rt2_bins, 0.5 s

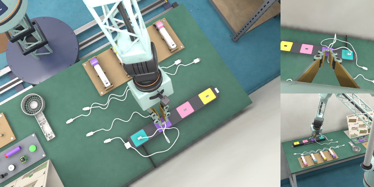R 837 366 84, 47 0 -88, 1 -100 0, 15. Base. Camera 870 241 1024, -17 11 -98, 52 86 1

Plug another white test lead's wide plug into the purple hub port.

0 127 127 124 128 128 128 255 128 128 128
